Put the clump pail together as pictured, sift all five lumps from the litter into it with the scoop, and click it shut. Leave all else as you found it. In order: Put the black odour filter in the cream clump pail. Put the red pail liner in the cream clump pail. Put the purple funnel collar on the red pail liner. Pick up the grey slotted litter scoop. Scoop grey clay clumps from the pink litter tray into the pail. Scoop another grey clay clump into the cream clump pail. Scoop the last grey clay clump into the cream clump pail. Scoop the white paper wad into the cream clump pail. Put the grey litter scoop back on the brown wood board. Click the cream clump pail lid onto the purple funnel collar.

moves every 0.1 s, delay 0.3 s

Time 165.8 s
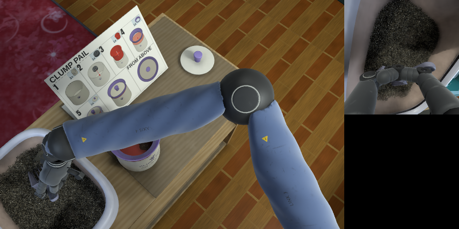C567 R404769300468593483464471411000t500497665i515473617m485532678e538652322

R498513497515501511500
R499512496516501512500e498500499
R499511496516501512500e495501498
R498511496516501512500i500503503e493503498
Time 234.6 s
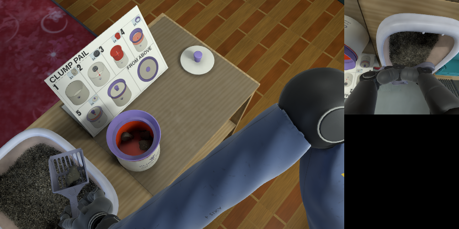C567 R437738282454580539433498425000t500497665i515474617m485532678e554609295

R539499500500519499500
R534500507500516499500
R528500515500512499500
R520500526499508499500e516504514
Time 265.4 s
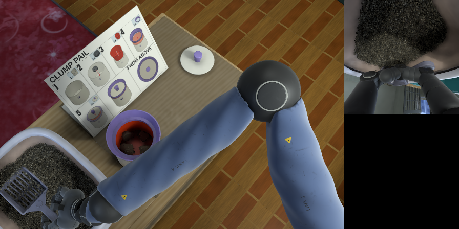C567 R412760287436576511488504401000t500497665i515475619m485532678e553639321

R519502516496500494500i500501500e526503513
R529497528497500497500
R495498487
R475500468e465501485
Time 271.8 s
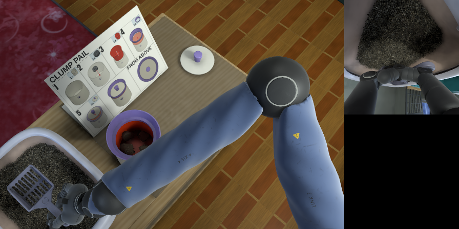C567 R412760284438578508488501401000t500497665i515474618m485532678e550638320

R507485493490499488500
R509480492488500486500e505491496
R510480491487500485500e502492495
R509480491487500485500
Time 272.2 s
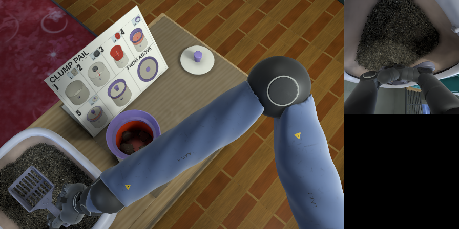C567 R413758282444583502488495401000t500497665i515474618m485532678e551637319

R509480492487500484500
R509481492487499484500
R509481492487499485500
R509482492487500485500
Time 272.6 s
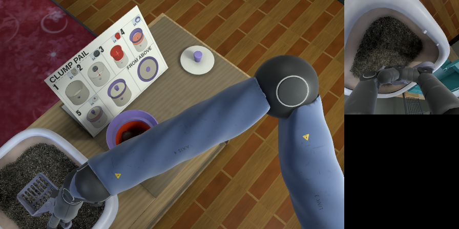C567 R418750279462592487485480403000t500497665i515474618m485532678e552634317

R509482492487500485500e486501494
R509482491487499484500
R509482491487499485500
R509483491487499485500
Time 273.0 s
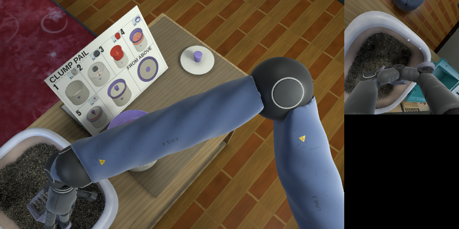C567 R421744276479593471480467408000t500497665i515474618m485532678e550634317

R508486493488500486500
R506494494490500488500
R504504495493499491500
R501518497
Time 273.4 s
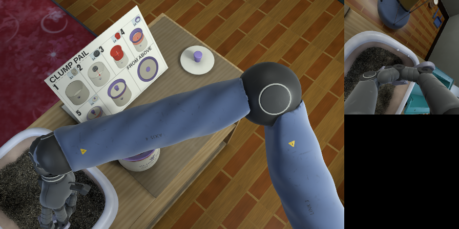C567 R426737273500588453472454416000t500497665i515474618m485532678e543635314

R498529499500500499500
R497532501502500502500
R497529502503500504500e498513508
R497525501504500505500
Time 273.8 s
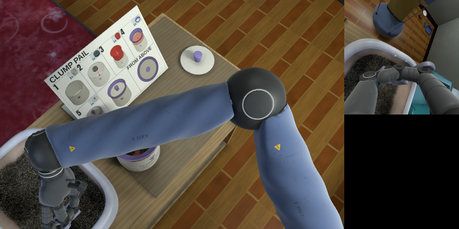C567 R427743272506585447469452418000t500497665i515474618m485532678e537640314

R497523500505500506500
R495523502507501508500
R493521505509501510500
R491519508510500512500
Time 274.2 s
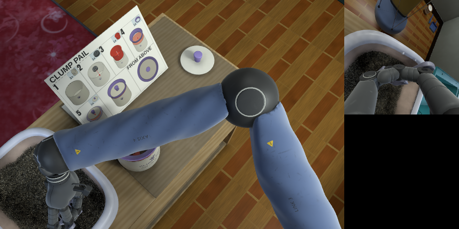C567 R426754273502587451472454416000t500497665i515474618m485532678e537643317

R489516509511500512500i500501502
R485513511510501511500i500502504e503501502
R484510512508501510500i500503505e501502501
R485509511509501511500i500504506
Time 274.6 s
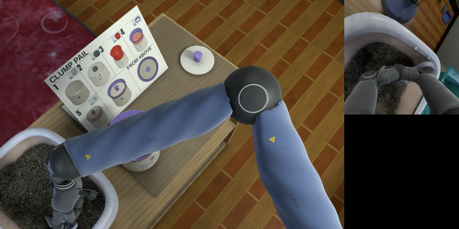C567 R422764276490592462478461411000t500497665i515474617m485532678e539646320

R489509508510501512500
R493508505512500514500
R496507503513500515500
R497504502514501516500e513497505
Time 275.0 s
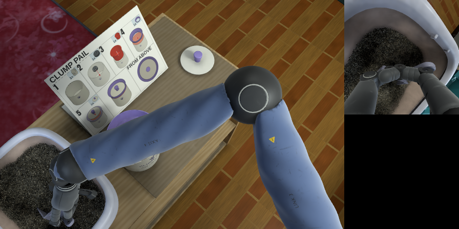C567 R416769281477594473482469407000t500497665i515475620m485532678e540647320

R497500502514501517500e512496504
R496496502514501517500
R496492502513500516500
R495486501513500515500
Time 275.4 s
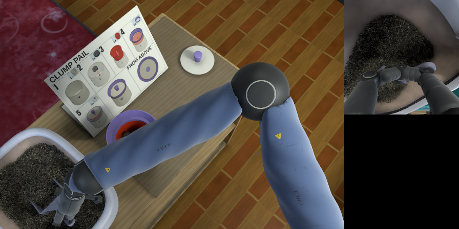C567 R413772284457590491487485402000t500497665i515476621m485532678e545645322

R495480501513500515500i500497495e507493499
R494475498511500513500i500495492e505490496
R495473495508500510500i500495491e504489494
R497482495505501506500i500496492e502495497
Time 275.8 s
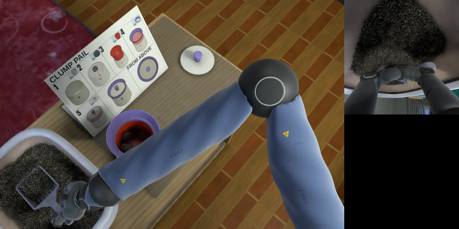C567 R411768286441581505489498401000t500497665i515477622m485532678e548644322

R499492497i500498496m500484495e501501501
Ri500501500e500503502
hold
hold
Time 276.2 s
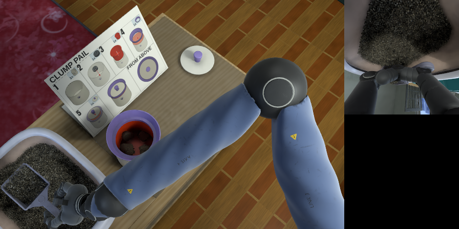C567 R409760285433573513488507401000t500496666i515472615m485532678e549639320

hold
hold
hold
R493499492
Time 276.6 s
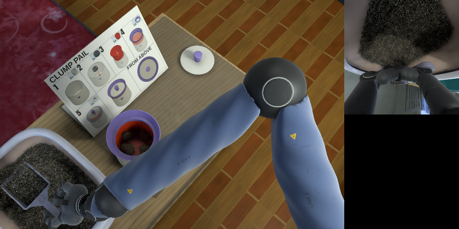C567 R409760285433573513488507401000t500496665i515473616m485532678e549639319

R491498488
R506498505501500501500e509503506
R521498522e529504515
R504498502500500501500e504503504
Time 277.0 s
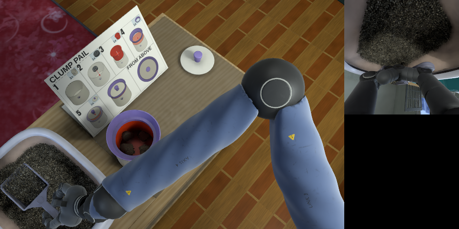C567 R407760283432573513488507401000t500496665i515473616m485532678e548639319

R479499472498499499500e470500486
R494501489498499496500e493500497
R528500525497500495500e537504518
R521497515495501496500e522503512
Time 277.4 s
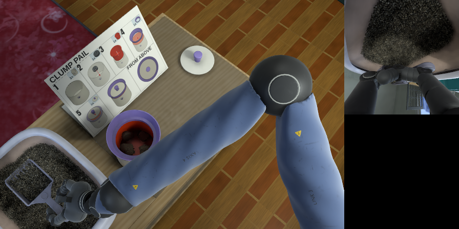C567 R409759285432572513488506401000t500497665i515474616m485532678e551639321

R484498470494500495500e469500486
R482501472495499493500e472500488
R518501516496500494500i500502505e524504512
R529498528497500497500i500503507
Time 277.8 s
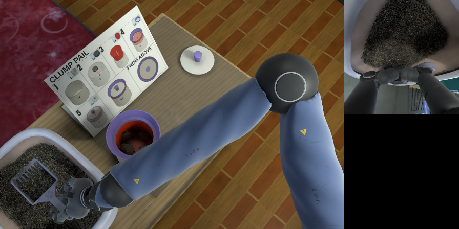C567 R411760283438578507489500401000t500497665i515474616m485532678e548638319

R495498487498500499500i500504509
R475500468i500504508
R502501503i500502504e506501503
R524497530502500502500i500500498e536502516
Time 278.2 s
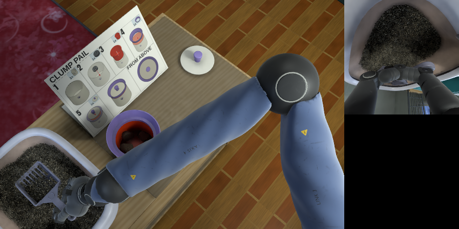C567 R414760284442581503489496401000t500497665i515476622m485532678e551639320

R501495503504500506500e501502502
R467499467507500508500e458502483
R480500487509500509500e482503494
R517499532509500510500i500497496e534509520
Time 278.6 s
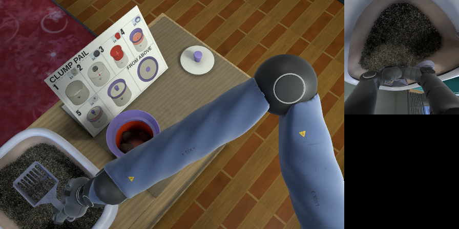C567 R416760288441581505488497401000t500497665i515477624m485532678e555638321

R514495525507500509500i500496493e524508516
R477497478504500506500i500495491e467504488
R469501467503500503500i500496492
R504500507i500498496
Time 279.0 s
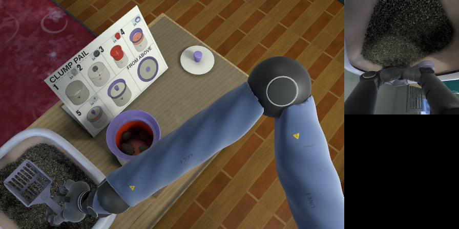C567 R413760290432572514488508401000t500497665i515476621m485532678e553639321

R531498532499500499500i500501501e543506522
R511498501494500495500e506499501
R480500461491500491500e463494479
R493499478490500486500
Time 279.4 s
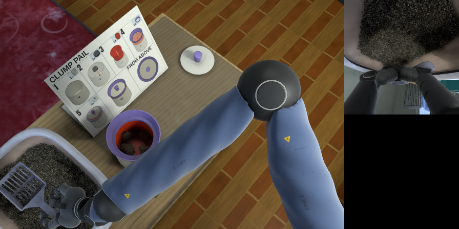C567 R411760289430569516488510401000t500497665i515473616m485532678e554640322

R530496524489500485500e536500516
R530491527489500487500
R489491484491499490500
R471494468495499493500e462500483
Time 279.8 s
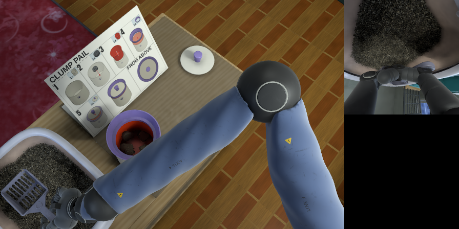C567 R412760285442581505488498401000t500497665i515474617m485532678e553638320

R503500505499500498500e508501504
R527501530503501504500
R504504499507500510500
R472508466511500513500e463505486
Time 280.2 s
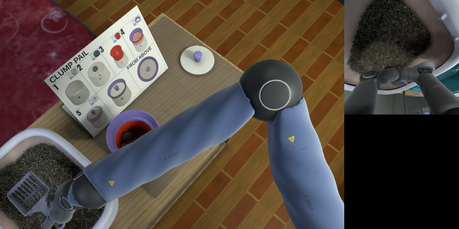C567 R410758283450587498488491401000t500497665i515474617m485532678e549637318

R486506491513500514500e489504498
R514499528512500513500e530507518
R508496515e513507511
R484499479e474503490
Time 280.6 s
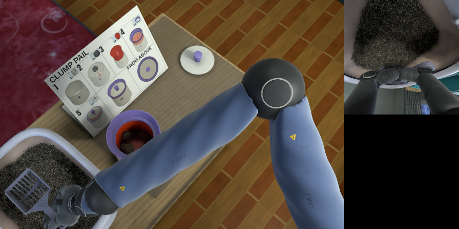C567 R408761282437577509489502401000t500497665i515474617m485532678e547638318

R486501477497500496500
R507500497494500492500
R516498509
R509497505498500498500
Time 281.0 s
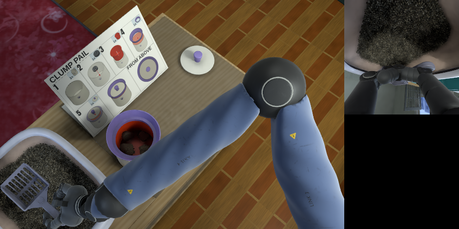C567 R407760282434574512489505401000t500497665i515474617m485532678e546639318

R501499500
hold
hold
hold
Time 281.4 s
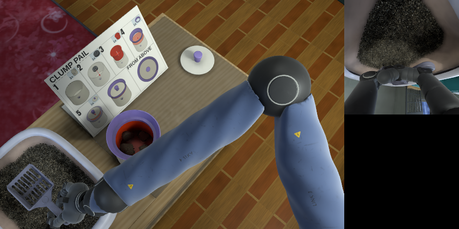C567 R412760284437578508489501401000t500497665i515474617m485532678e551639320

hold
hold
hold
hold
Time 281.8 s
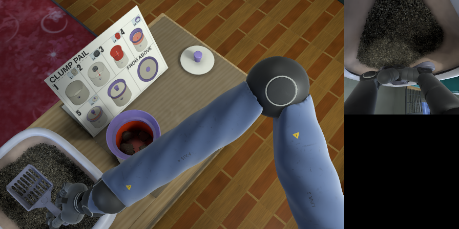C567 R411760284438578508489501401000t500497665i515474617m485532678e550639320

hold
hold
hold
hold
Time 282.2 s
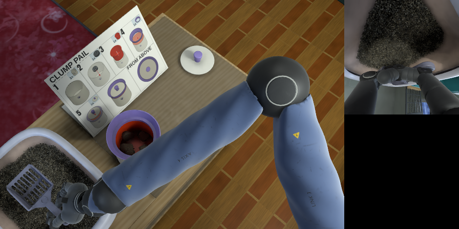C567 R411760284438578508489501401000t500497665i515474617m485532678e550639320

hold
hold
hold
hold
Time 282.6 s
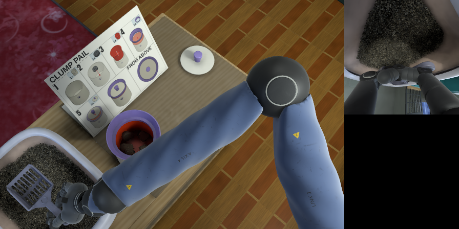C567 R411760284438578508489501401000t500497665i515474617m485532678e550639320

hold
hold
hold
hold
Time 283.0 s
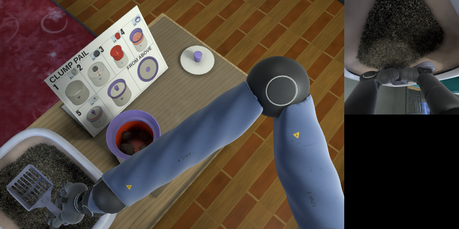C567 R411760284438578508489501401000t500497665i515474617m485532678e550639320

hold
hold
hold
hold
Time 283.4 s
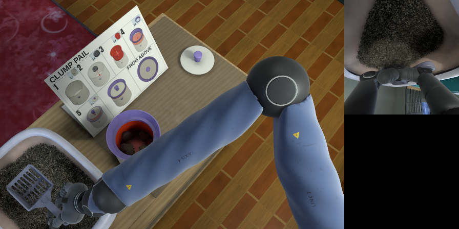C567 R411760284438578508489501401000t500497665i515474617m485532678e550639320

hold
hold
hold
hold
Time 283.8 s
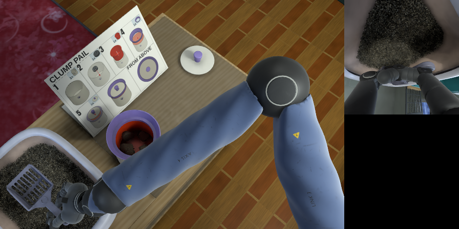C567 R411760284438578508489501401000t500497665i515474617m485532678e550639320

hold
hold
hold
hold
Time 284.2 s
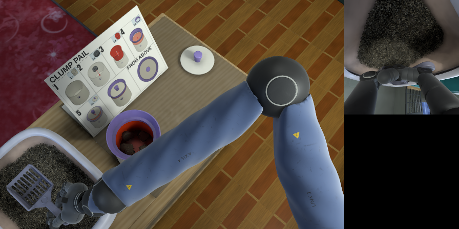C567 R411760284438578508489501401000t500497665i515474617m485532678e550639320

hold
hold
hold
hold
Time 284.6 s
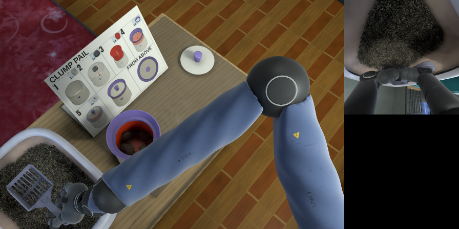C567 R411760284438578508489501401000t500497665i515474617m485532678e550639320

hold
hold
hold
hold
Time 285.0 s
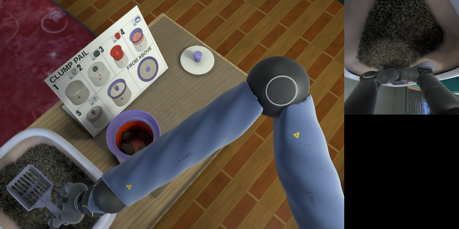C567 R411760284438578508489501401000t500497665i515474617m485532678e550639320

hold
hold
hold
hold
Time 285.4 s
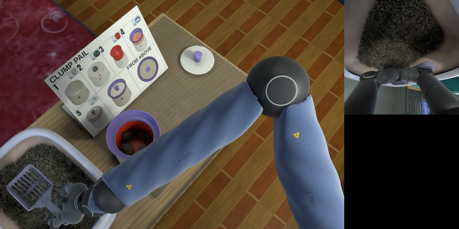C567 R411760284438578508489501401000t500497665i515474617m485532678e550639320

hold
hold
hold
hold
